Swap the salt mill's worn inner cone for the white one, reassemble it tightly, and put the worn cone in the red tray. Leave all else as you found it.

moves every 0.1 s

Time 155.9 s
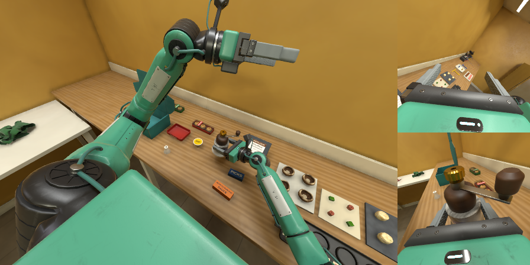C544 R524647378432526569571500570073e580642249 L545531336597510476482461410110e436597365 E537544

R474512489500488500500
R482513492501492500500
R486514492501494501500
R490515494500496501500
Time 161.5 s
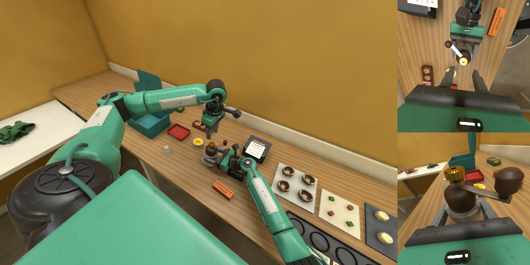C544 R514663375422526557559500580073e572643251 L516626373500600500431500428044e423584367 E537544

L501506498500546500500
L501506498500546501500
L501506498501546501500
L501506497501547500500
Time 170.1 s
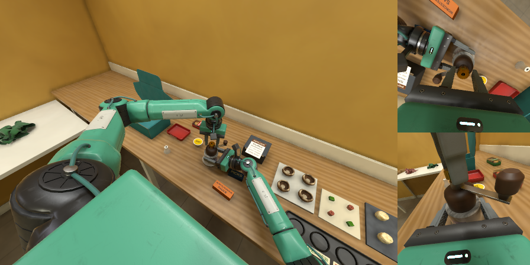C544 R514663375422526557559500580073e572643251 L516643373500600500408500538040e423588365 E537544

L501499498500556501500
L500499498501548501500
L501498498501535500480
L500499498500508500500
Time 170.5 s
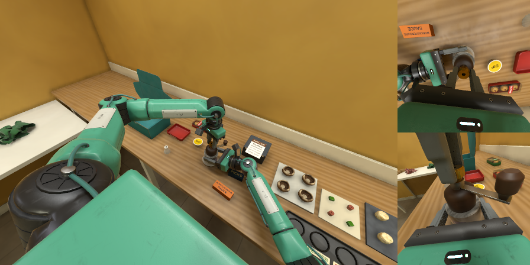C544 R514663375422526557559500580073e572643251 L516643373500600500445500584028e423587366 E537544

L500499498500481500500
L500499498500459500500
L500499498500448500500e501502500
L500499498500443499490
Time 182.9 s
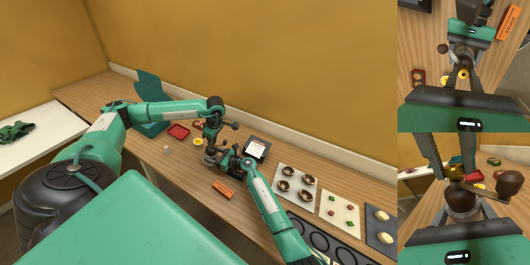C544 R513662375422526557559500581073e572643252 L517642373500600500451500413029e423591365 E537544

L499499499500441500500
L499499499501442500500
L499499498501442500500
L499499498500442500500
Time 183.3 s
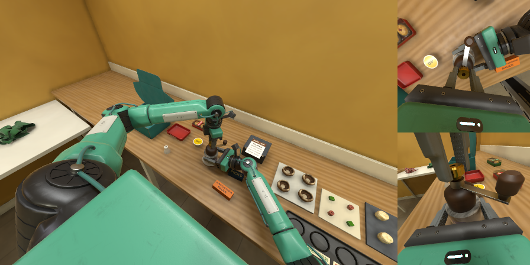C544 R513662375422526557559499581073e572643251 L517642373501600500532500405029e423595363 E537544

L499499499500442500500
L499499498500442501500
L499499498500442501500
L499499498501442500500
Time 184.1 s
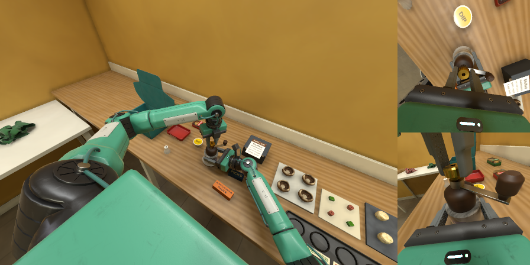C544 R514662375422526557559500581073e572643251 L516642373500600500591500541029e424602361 E537544

L500498498500442500500
L500498498500446500500
L500498498500465500500
L500498498501486500500
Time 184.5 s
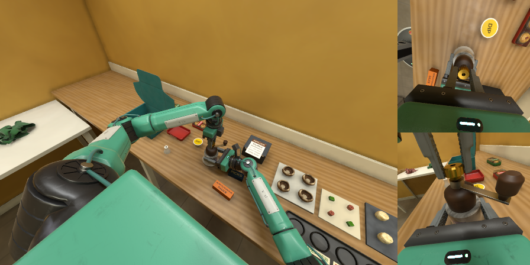C544 R514663375422526557559500581073e572643251 L516643373500600500551500586029e425606359 E537544

hold
hold
L501498498500523500512
L501498498500546500500
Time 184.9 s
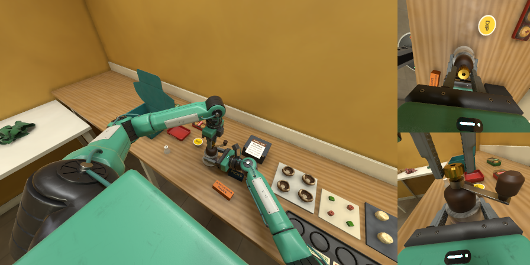C544 R514663375422526557559500580073e572643251 L517642373500600500567500574041e425606359 E537544

L500499498500557501500
L499499498500558501500
L500499499500558500500
L500499499500558500500
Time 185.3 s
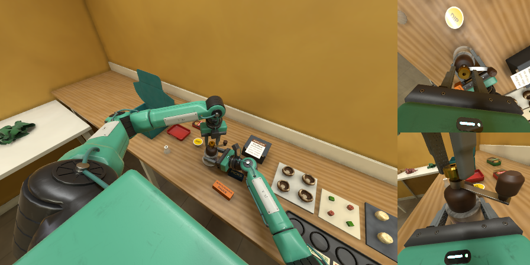C544 R514663375422526557559500580073e572643251 L516643373500600500600500501041e424601361 E537544

L500498498500558500500
L500498497500558500500
L500499498501558500500
L500499498500558500500
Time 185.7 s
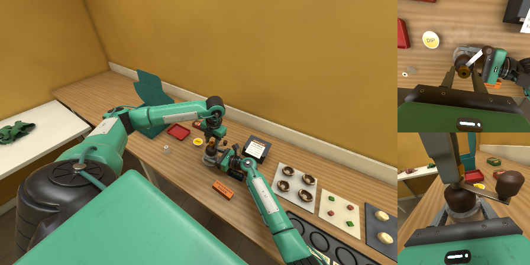C544 R514663375422526557559500580073e572643251 L516643373500600500568500426041e423597363 E537544

L500499498500558501500
L500498498500558501500
L500499498500558500500
L500499498500558500500
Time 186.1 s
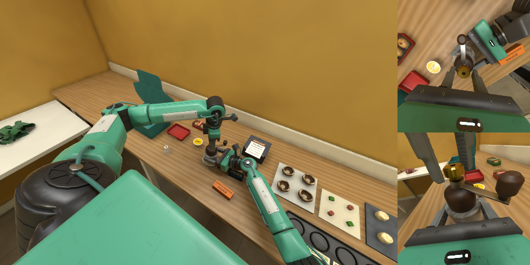C544 R514663375422526557559500580073e572643251 L516643373500600500491500400041e423594364 E537544

L500499498500558500500
L500498498500558500500
L500498499500558500500
L500499498500558501500
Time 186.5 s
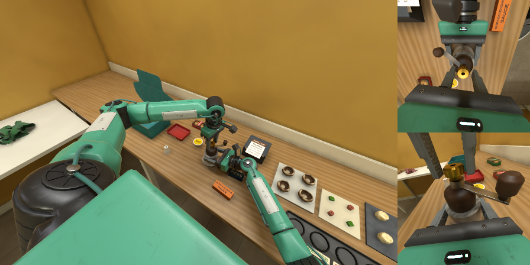C544 R514663375422526557559500580073e572643251 L516642373500600500420500440041e423591365 E537544

L501498498500558501500
L501499498500558500500
L500499499500558500500
L500499498500558500500
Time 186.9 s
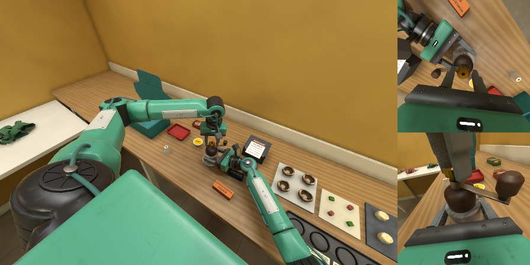C544 R514663375422526557559500580073e572643251 L516643373500600500402500518041e423588365 E537544

L500498498500558500500
L500498498500557500500
L500498498500548501500
L500499498501534501480
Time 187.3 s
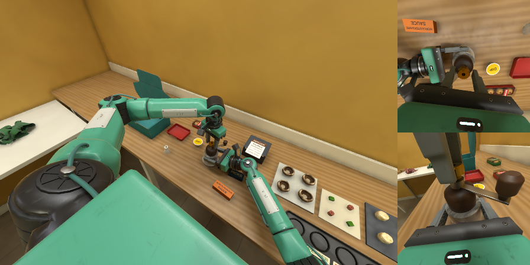C544 R514663375422526557559500580073e572643251 L516642373499600500440500580041e423586366 E537544

L500499498501507500500
L500499498500481500500
L500498498500460500500e501502500
L500498499500448500500
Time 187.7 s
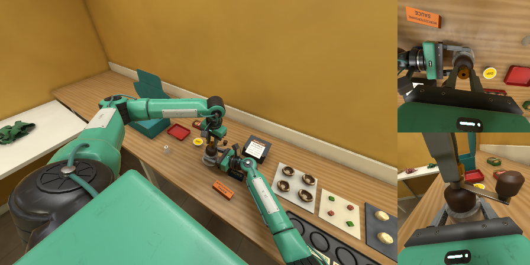C544 R514663375422526557559500581073e572643251 L516642372499600500418499557029e423587366 E537544

L500498499500443499500
L500498499501442499490
L500498499501442500500
L500498499500442500500
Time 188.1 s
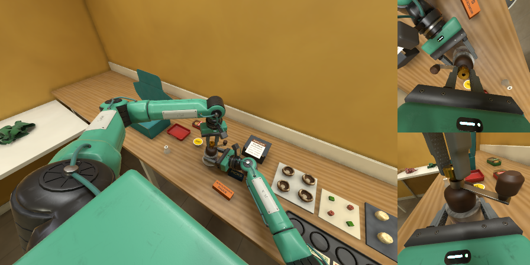C544 R514662375422526557559500581073e572643252 L517642372500600500403500477029e423589365 E537544

L500498499500442500500
L499498499501441500500
L499498499501442500500
L499498499501442500500
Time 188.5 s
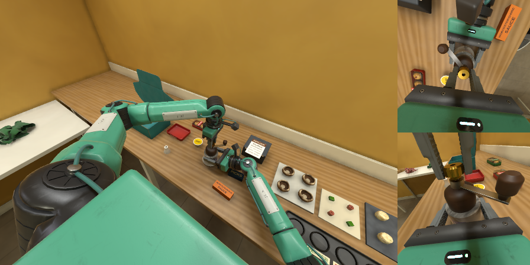C544 R513662375422526557559500581073e572643252 L517642372500600500451500413029e423592364 E537544

L499498499501442500500e502504499
L499498499501441500500
L499498499500442500500
R501498498500500501500 L499498499500442500500
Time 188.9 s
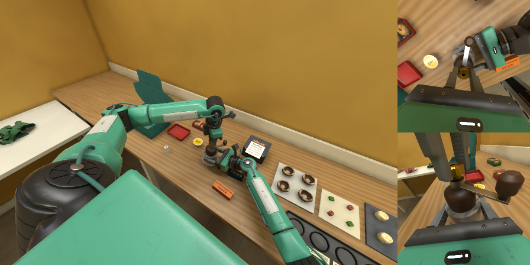C544 R513663375422526557559499581073e572643251 L517642373500600499532499405029e423594364 E537544

L499498498501442500500
L499498498501442500500
L499498498501442500500
L499498498500441500500
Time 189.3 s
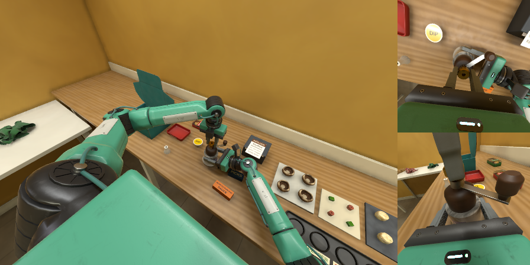C544 R514663375422525557559499581073e572643251 L517642373500600500592500460029e423598362 E537544

L499498498500442500500
L500498498500442500500
L500498498500442500500
L500498498500442500500
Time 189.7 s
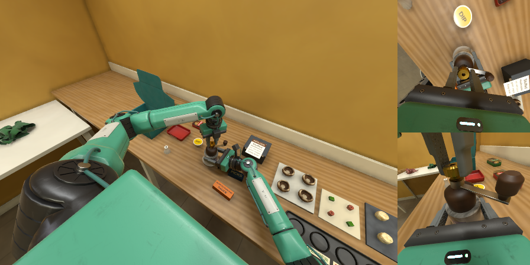C544 R514663375422525557559500581073e572643251 L516642373500600500591500541029e424602361 E537544

L500498498500442500500
L500498498500446500500
L500497498500465500500
L500495498
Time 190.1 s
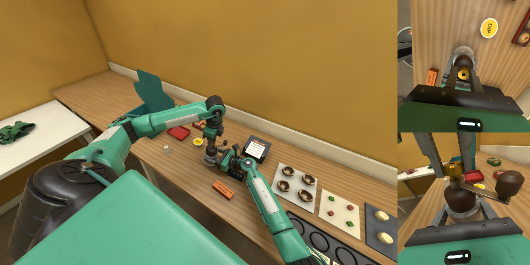C544 R514663375422525557559500581073e572643251 L516642373500600500550500586029e426606359 E537544

hold
L500497498
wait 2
L501490499
L501483500501502500500e503490506
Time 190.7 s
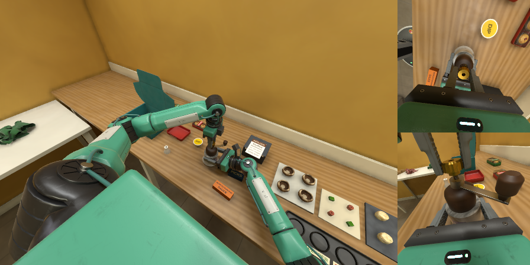C544 R514663375422525557559500581073e572643251 L516640373500600500550500586029e426606359 E537544

L503484507501508500500e503481510
L506492515500517500500e505481510
L509503526500527500500e511488508
L512514533500534500500e515495506
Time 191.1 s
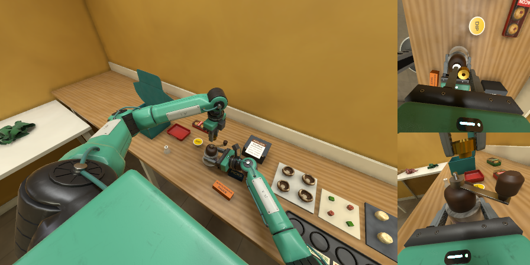C544 R514663375422525557559500581073e572643251 L519637379500600500569500573029e428599363 E537544

L514524539500539501500
L515530541501542500500
L513535535501537500500
L509537528501529500500
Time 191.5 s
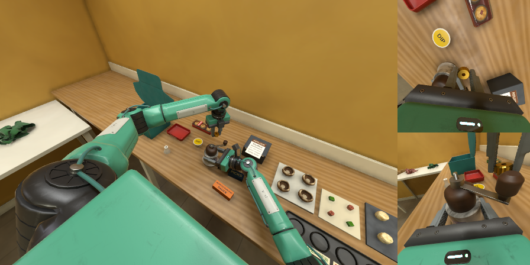C544 R514663375422525557559500581073e572643251 L524650396499600499597501525029e436599365 E537544

L506538519501520500500
L504538512501514499500
L503538506501509499500
L502535503501505500500
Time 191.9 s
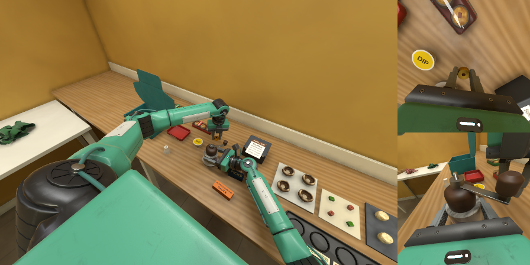C544 R514663375422525557559500581073e572643251 L527666402500600500600500503029e441603363 E537544

L501527500
L500517499
L500508498
hold
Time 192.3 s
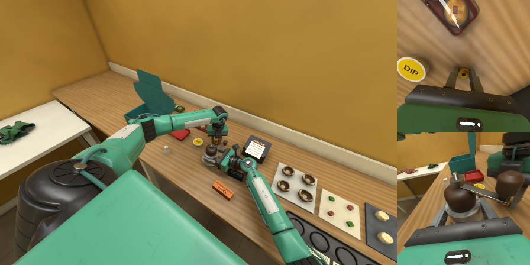C544 R514663375422525557559500581073e572643251 L527675403500600500600500501029e442607362 E537544

hold
hold
L500499498
L500500498
hold
R500497498 L500498498
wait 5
L500498499500500500515
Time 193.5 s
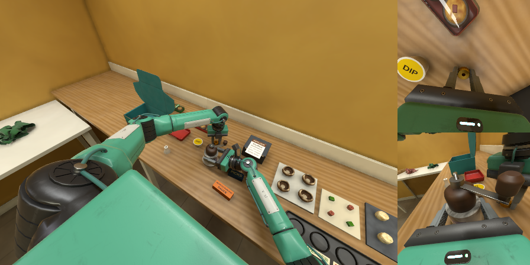C544 R514663375422526557559500581073e572643251 L527675403500600500600500501029e442607362 E537544

hold
L501499498
hold
L500496498
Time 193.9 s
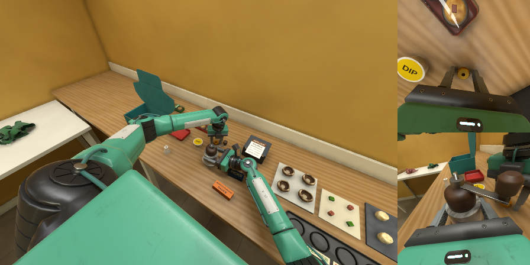C544 R514663375422525557559500581073e572643251 L527675403500600500600500501044e443607362 E537544

L500487498
L500475498
L499460497501502500500
L498449495504505500497
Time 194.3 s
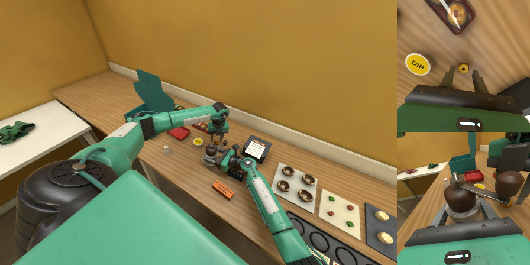C544 R514663375422525557559500581073e572643251 L527666402500600501600500500044e441603363 E537544

L495441488508511500500
L493440480513517499500
L490448471518526497500
L488461464523534494500
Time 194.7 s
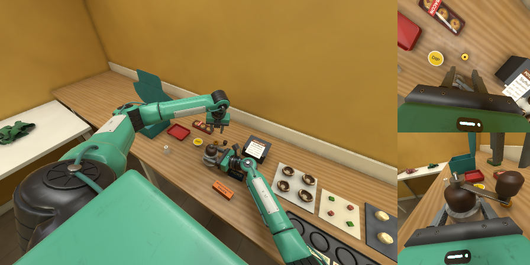C544 R513663375422525557559500581073e572643251 L524643396505598518597500476041e429594365 E537544

L488475460524538490500
L490484458523538487500
L493490461519533486500
L495495466514528487500
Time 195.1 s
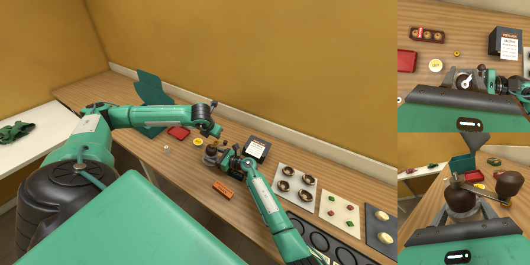C544 R514663375422526557559500581073e572643252 L520635381536585539573500431041e406589358 E537544

L497500475509520490500
L498504484505512494500
L500504492502505497500
hold
